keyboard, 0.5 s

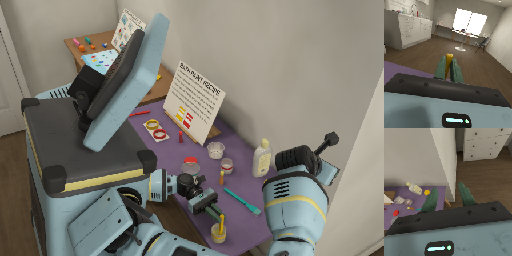R 362 640 664, 62 57 54, 66 -1 -75, 50. L 107 1001 774, 63 0 -78, -78 0 -63, 13. Base. Camera 1127, 0 61 79, 100 0 0

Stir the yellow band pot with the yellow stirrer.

L> d3 w13 x12
